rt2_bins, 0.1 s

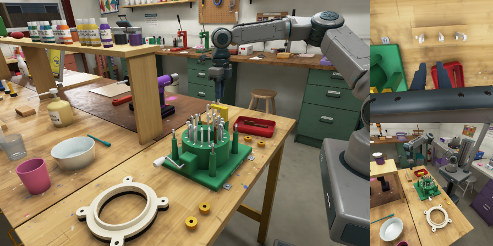R 557 -193 1008, 0 0 -100, -20 -98 0, 19. Camera 316 643 1312, 39 -80 -44, -91 -42 -4

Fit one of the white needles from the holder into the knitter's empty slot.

0 137 130 125 127 128 127 212
